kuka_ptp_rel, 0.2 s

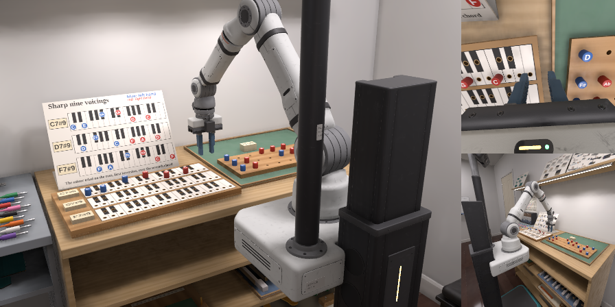R joints -7 33 102 0 46 7, 592 71 84, -1 0 -100, 1 -100 0, 31. Torso joints 495. Base. Camera -757 701 586, 83 -45 -33, -48 -88 -2

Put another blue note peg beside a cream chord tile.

PTP_REL {A1 4.94, A2 0.80, A3 -1.29, A4 0.33, A5 0.55, A6 -4.16}
